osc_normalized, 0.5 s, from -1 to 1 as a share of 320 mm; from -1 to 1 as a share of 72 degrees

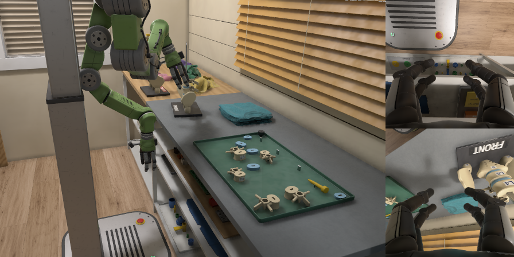R 387 182 936, 39 -14 -91, 37 93 1, 59, tips 18 -38 147, 18 37 147, -18 38 147, -18 -37 147. L 208 189 532, 0 0 -100, 0 100 0, 59, tips 18 38 146, 18 -38 147, -18 -38 147, -18 38 147. Base. Camera -92 -1198 1320, 33 86 -39, 94 -35 2

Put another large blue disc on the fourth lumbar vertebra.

[0.094, -0.439, -0.024, -0.019, -0.022, -0.214, 0.05, 0.000, 0.000, 0.000, 0.000, 0.000, 0.000, 0.000, 0.000, 0.000, 0.000, 0.000, 0.000, 0.000, 0.000, 0.000, 0.000, 0.000, 0.000, 0.06, 0.000, 0.000, 0.000, 0.000, 0.000, 0.000, 0.000, 0.000, 0.000, 0.000, 0.000, 0.000, 0.000, 0.000, 0.000]
